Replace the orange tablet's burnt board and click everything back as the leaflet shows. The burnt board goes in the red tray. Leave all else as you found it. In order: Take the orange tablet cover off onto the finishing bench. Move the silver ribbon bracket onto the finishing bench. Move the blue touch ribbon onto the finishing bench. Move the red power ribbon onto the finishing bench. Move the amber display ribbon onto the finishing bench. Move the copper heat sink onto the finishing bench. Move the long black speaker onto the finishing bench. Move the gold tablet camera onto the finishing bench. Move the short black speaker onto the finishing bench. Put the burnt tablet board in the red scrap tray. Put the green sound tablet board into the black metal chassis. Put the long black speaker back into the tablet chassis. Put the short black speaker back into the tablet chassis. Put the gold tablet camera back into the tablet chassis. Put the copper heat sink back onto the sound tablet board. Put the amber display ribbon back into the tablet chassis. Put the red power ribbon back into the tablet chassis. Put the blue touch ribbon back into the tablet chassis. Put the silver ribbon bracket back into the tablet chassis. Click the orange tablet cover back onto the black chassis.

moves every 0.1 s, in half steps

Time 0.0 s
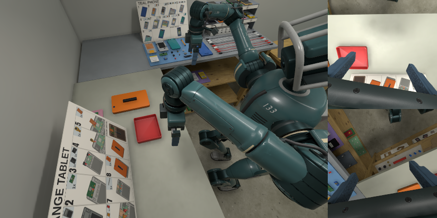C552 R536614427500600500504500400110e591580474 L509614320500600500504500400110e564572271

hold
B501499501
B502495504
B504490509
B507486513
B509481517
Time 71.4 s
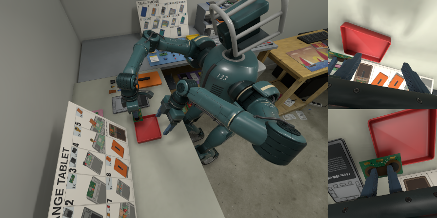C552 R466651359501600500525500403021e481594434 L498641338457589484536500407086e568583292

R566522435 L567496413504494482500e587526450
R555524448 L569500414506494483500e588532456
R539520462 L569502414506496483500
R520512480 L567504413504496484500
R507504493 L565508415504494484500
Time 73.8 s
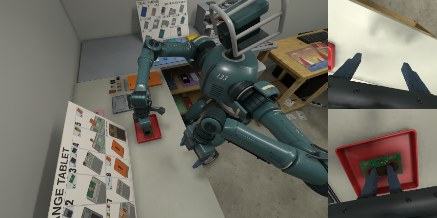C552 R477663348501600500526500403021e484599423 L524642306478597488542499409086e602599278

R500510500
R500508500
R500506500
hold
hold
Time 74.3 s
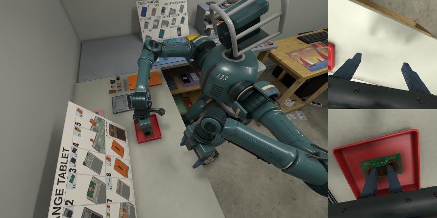C552 R477664348501600500525500403021e484600423 L524642306478597488542499409086e602599278

R500502500500500500511
hold
R500502500
hold
R500496500
R500488500
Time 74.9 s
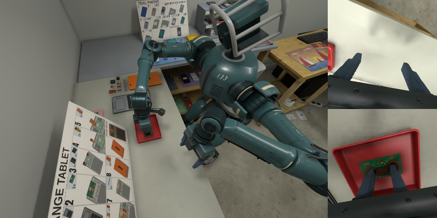C552 R477664348501600500526500403032e484600423 L524642306478597488542499409086e602599278

R500474500
R500462500
R497456506500504500500
R492458517500510500500
R481462538500514500500
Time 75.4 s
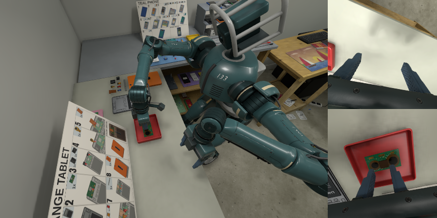C552 R476655350501600500522500402032e485596424 L524642306478597488542499409086e602599278

R471464561500516500500
R464468578500516500500
R462474584500514500500e485478579
R460480586500510498500e489482579
R459482588502510498500 L500500500
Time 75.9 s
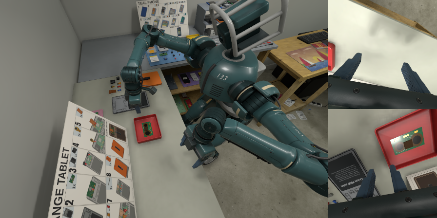C552 R467647370501600500510500400032e480590444 L524642306478597488542499409086e602599278

R459486588502508500500
R459488588500508500500
R459488588500508500500
R459488588502506500500
R459490588502506500500
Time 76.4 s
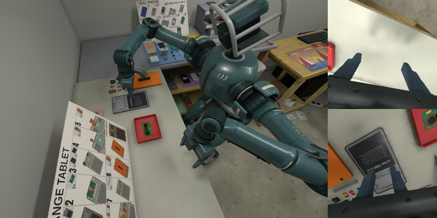C552 R456644393501600500502500400032e479591464 L524642306478597488542499409086e602599278

R457492588500506500500e510502566
R462494580500506500500
R470494563502504500500
R481498540502504500500
R492498517
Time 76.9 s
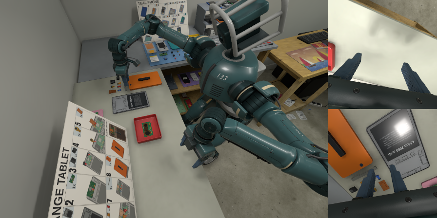C552 R447642411501600500498500400032e482592477 L524642306478597488542499409086e602599278

hold
hold
hold
B500500503
B501500513
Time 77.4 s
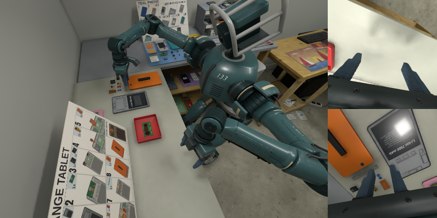C552 R447642411501600500498500400032e482592478 L524642306478597488542499409086e602599278

B503501526
B504502540
B505502552
B505503563
B506503570
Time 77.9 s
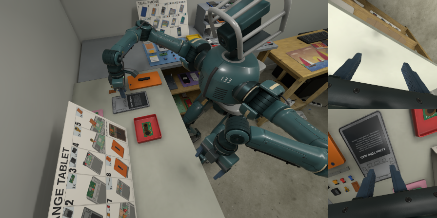C552 R448642384501600500516500401032e471592459 L542642295480597484558499418086e621599281

B507503574
B507503576
B506503575
R500500500 B506503571
B506503565
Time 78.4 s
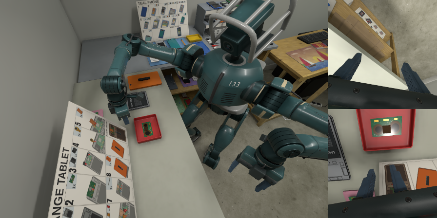C552 R458642344500600501542501409032e460592422 L573642284485597480578499437086e653599292

B505502556
B504502545
B503501532
B502501518
hold
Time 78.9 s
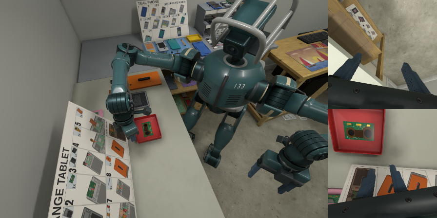C552 R466642327500600501553501415032e458592401 L588642282488597478585499447086e668599301

hold
hold
hold
hold
R487500521500502500500
R474500545500504500500
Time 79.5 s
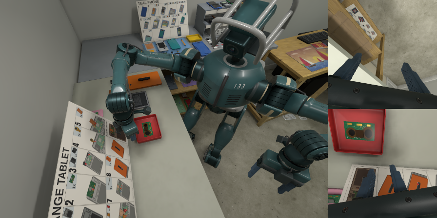C552 R465642329500600501552500415032e457593403 L588642282488597478585499447086e668599301

R461500570500508500500
R452500583500508500500
R449500591500508500500
R446500594500510500500
R449500593500510500500e496526584
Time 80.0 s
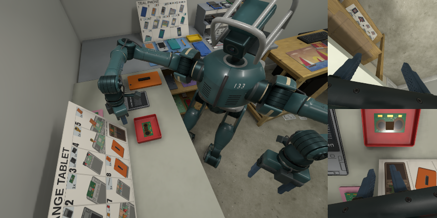C552 R452642350500600500546500411032e453598425 L587642282488597478585499447086e668599301

R447502590502510498500e502524583
R443504588502508498500
R436506583502510500500
R425510570502510500500
R415518552500510500500
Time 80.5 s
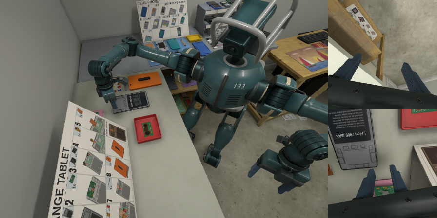C552 R436643372501600500538500407032e454606443 L587642282488597478585499447086e668599301

R409526519500508500500
R409532487502508500500
R412536459502510502500
R418536446500510502500
R433530450500508502500e493484421
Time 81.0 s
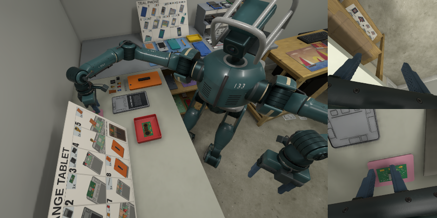C552 R412652369502600501530500404032e452606432 L587642282488597478585499447086e668599301

R450522460
R473518477
R491516489498502502500
R498510496
hold
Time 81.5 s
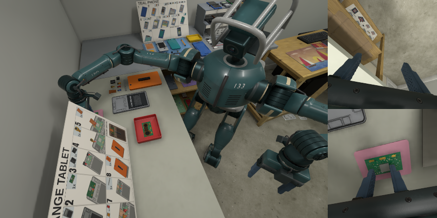C552 R406656364501600500527500404032e451605423 L587642282488597478585499447086e668599301

hold
hold
R499516494500498500500
R495530489
R497528492
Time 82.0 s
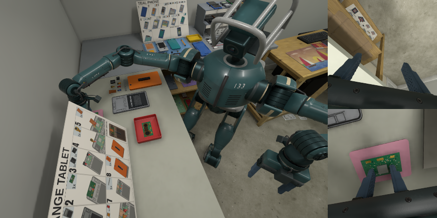C552 R405661362501600500528500404032e451606422 L587642282488597478585499447086e668599301

R498514498
R500506500
R500506500
hold
hold
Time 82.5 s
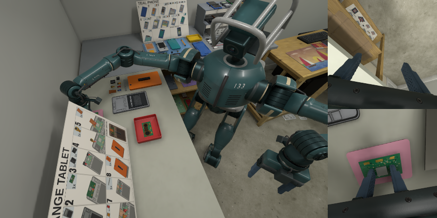C552 R405662362501600500528500404032e451607421 L587642282488597478585499447086e668599301

R500500500500500500468
hold
hold
hold
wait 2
R500494500
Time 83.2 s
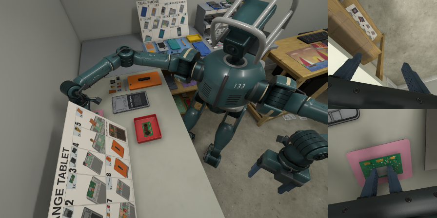C552 R405662362501600500528500404021e451607421 L587642282488597478585499447086e668599301

R500486500
R500476500
R504472502
R518472514500496500500
R535474528500490500500
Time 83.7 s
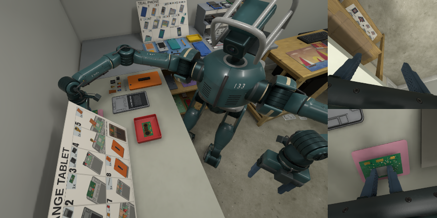C552 R407656363501600500529500404021e451605423 L587642282488597478585499447086e668599301

R553468543500486500500
R570462553500482500500
R580460552500480500500
R586462538502480498500
R588466506502480498500
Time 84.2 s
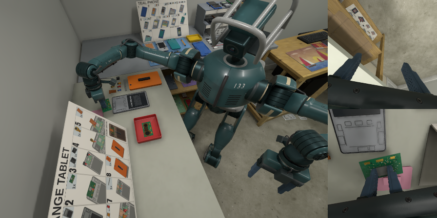C552 R425647375500600500544500410021e453608443 L587642282488597478585499447086e668599301

R588472474502482498500e502482496
R581480443500482498500
R570488424500480498500
R561496413500480498500
R553498410500480498500
